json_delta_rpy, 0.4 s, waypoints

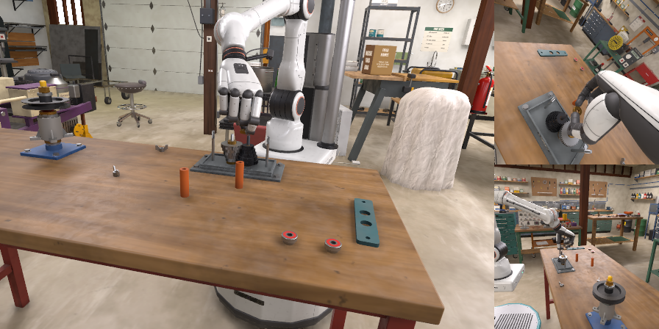R 526 58 112, 2 -1 -100, 74 67 1, 8, tips 24 45 155, 25 85 157, 9 64 89, -15 61 80, -31 60 72. Base. Camera 1264 429 334, -84 -41 -35, -46 89 5

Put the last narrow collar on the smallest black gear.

{"arm": {"position": {"x": -22.7, "y": 0.7, "z": -7.5}, "rotation": {"roll": 0.2, "pitch": 1.2, "yaw": 3.1}, "grip": 0.00, "thumb": {"thumb_x": 1.3, "thumb_y": 6.3, "thumb_z": -2.9}, "index": {"index_x": 1.2, "index_y": -6.5, "index_z": -2.9}, "middle": {"middle_x": 0.0, "middle_y": 0.0, "middle_z": -0.1}, "ring": {"ring_x": -0.3, "ring_y": 0.5, "ring_z": -0.2}, "little": {"little_x": 0.7, "little_y": 0.0, "little_z": -0.1}}, "base": {"forward": 0.0, "left": 0.4, "turn_left": 0.0}}
